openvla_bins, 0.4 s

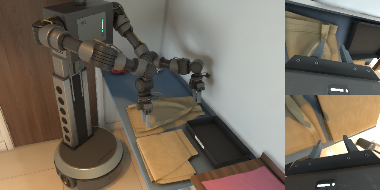R 19 143 1245, 5 95 30, 27 28 -92, 67. L 333 26 1458, 8 93 37, 24 34 -91, 50. Base. Camera 924, 5 -83 -56

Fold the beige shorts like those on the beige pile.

126 128 139 136 173 152 142 123 133 130 131 173 150 115 128 128 128
